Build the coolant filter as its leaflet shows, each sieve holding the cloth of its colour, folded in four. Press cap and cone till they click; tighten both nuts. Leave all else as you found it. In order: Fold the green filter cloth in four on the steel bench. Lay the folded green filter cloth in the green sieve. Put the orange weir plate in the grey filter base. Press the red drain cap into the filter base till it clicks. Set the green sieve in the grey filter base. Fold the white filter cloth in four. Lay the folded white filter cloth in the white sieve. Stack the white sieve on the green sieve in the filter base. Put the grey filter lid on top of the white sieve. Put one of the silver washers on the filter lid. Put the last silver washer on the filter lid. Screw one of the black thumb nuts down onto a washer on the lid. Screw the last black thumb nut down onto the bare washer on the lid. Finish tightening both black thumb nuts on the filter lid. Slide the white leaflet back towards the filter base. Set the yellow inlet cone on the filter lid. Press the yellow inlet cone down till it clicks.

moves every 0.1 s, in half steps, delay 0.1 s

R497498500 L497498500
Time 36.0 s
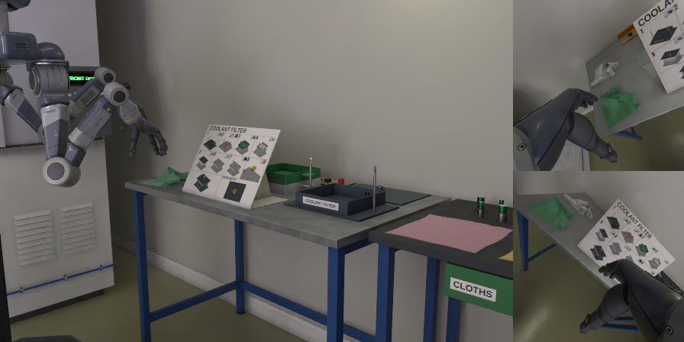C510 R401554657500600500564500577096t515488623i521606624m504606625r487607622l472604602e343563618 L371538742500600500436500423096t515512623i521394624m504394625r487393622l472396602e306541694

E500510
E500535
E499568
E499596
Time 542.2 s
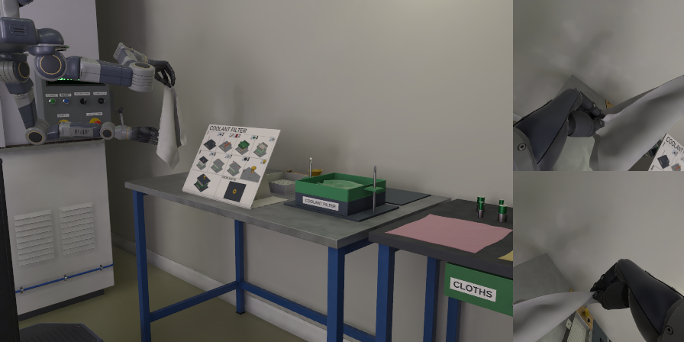C510 R403494777556582510549458576000t513543624i522547625m503549627r487547622l473549609e394488684 L389550788589517457457500410000t513455624i521448626m503449625r487453622l472451609e255544773

hold
hold
hold
hold
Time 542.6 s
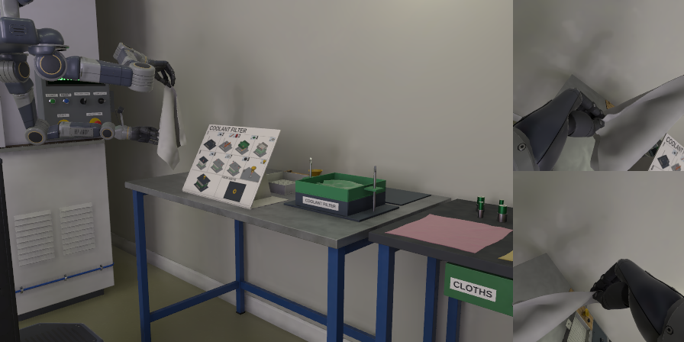C510 R403494777556582510549458576000t513543624i522547625m503549627r487547622l473549609e394488684 L389550788589517457457500410000t513455624i521448626m503449625r487453622l472451609e255544773

hold
hold
hold
hold
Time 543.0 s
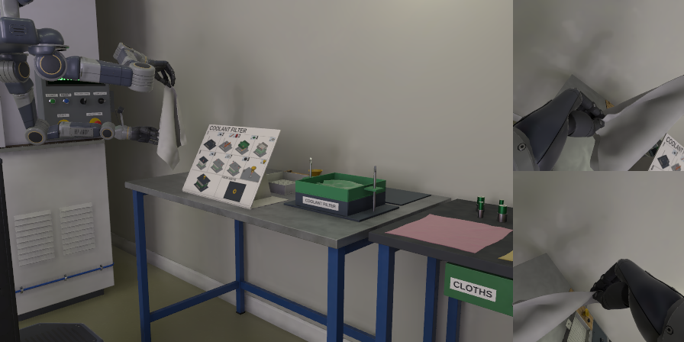C510 R403494777556582510549458576000t513543624i522547625m503549627r487547622l473549609e394488684 L389550788589517457457500410000t513455624i521448626m503449625r487453622l472451609e255544773

hold
R498500496 L497498500502500501500
R497504488502498504500 L489496501509502505500
R498508478503498505500 L479492501518504509500
R498508473505496507500 L472490500523504513500
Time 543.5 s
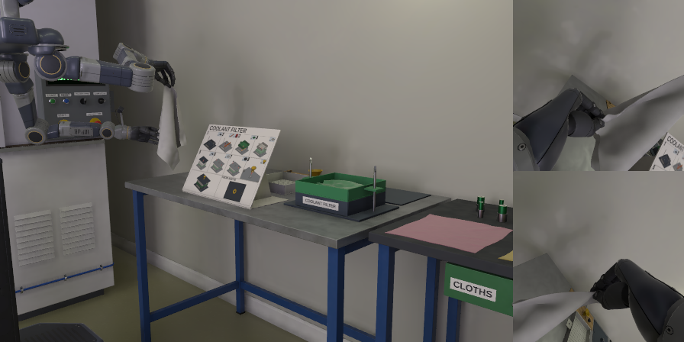C510 R403495776555583511549458577000t513543624i522547625m503549627r487547622l473549609e394489683 L388550788588520458456501410000t513455624i521448626m503449625r487453622l472451609e254543774

R496510473504496508500e508514468 L472488500523504513500
R496510473504496508500 L473486502520504513500
R497510475505496507500 L473484504520504513500
R497510475505496507500 L473482504523504513500e479466542
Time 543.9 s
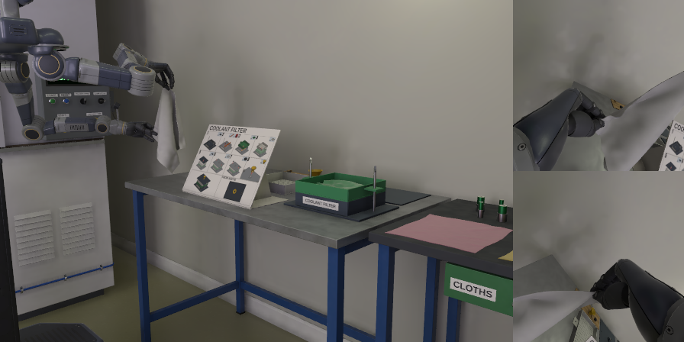C510 R402498771550585516548458577000t513543624i522547625m503549627r487547622l473549609e396494675 L381548789584537460453512413000t513455624i522448626m503449625r487453622l472451609e248538781

R497512475504496508500 L472480503523506513500e481462543
R496512473505496509500 L472478503520506513500e482462539
R496508473507496508500 L473476502520504513500e484460539
R496510473505496507500 L473474502523504513500
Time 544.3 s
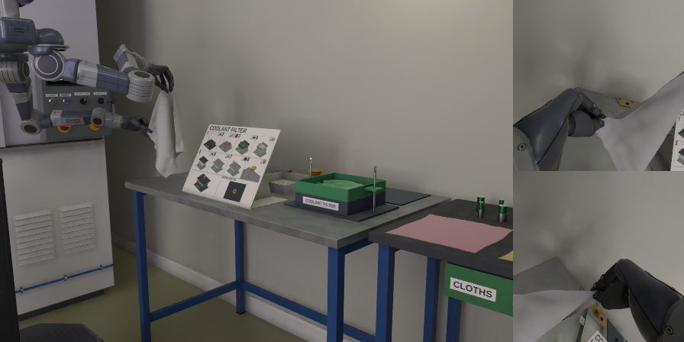C510 R402500766545587520549458577000t512543624i522547624m502550627r487547622l473549609e396497669 L376545791579550464449521417000t513455624i522448626m503449625r487453622l472451609e244532787

R497510475504496508500 L475472503523504513500
R497510475504496508500 L476470501520504513500
R497510475505496507500 L476468498520504513500
R497512475505496507500 L477466497521506512500
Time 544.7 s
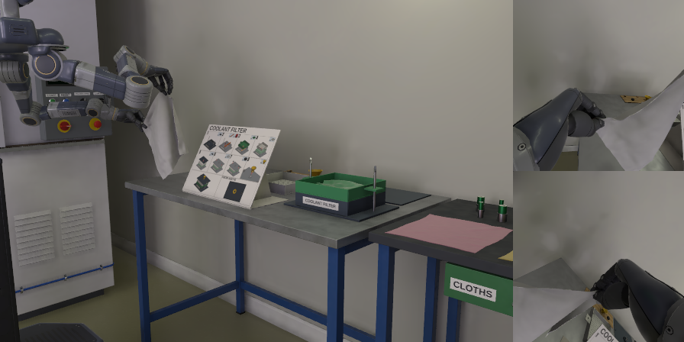C510 R401503761539589524549458576000t512544624i522546624m502550627r487547622l473549609e395502662 L370539792572563471444528422000t513455624i522448626m503449625r487453622l472451609e241523795

R496510473504496508500 L480466497521506512500
R496510473504496508500 L481464495522504515500e502438535
R497512475505496507500 L482464493522504515500e507436533
R497512475505496507500 L483464492521504512500e507438529
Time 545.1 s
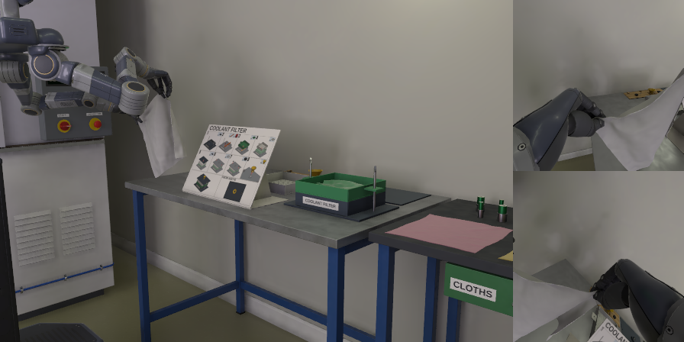C510 R401506755532590529549458577000t512544624i521546624m502550627r487547622l473549609e393508653 L365531792564575481438535430000t513455624i522448626m503449625r487453622l472451609e240508803

R497510475504496508500 L485464490521504512500e511442524
R497510475505496507500 L486464489520504513500
R496510473507496508500 L490464487520504513500
R496510473505496509500e485514465 L491464485523506513500
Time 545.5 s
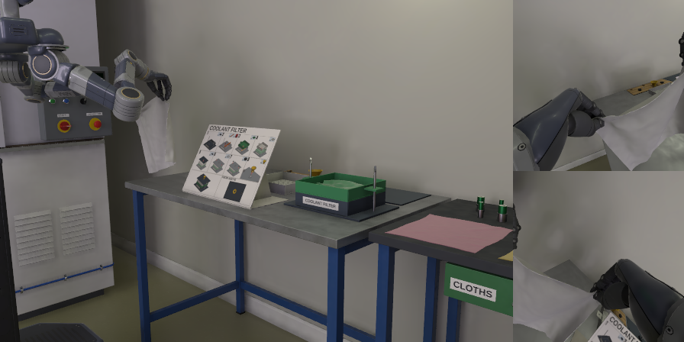C510 R400508751527590533549458577000t512544624i521546624m502550627r487547622l473549609e390512647 L362525791557582490433539437000t513455624i522448626m503449625r487453622l472451609e241499807

R498510473504496508500 L490466484523504513500
R497512475505496507500 L492468481521504512500
R497512475505496507500 L492470481520504513500
R497510475504496508500 L493470479522504515500e532438508
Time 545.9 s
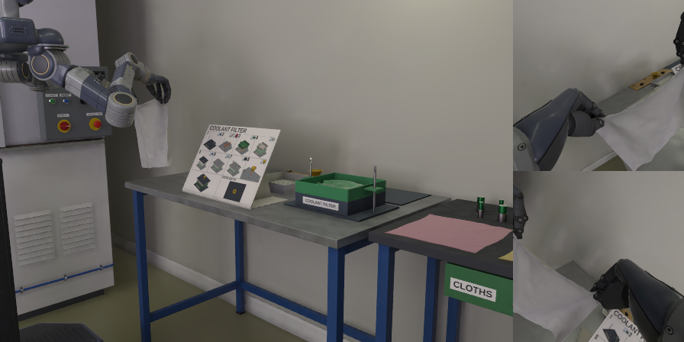C510 R400511746521591537549458576000t512544624i521546624m502550627r487547622l473549609e386516640 L360518788548588503427542446000t513454624i522448626m503449625r487453622l472451609e246487810

R496508476505496507500 L495474481521504512500e534444502
R497506485 L497484488512502507500
R499502494502498501500
R497498500
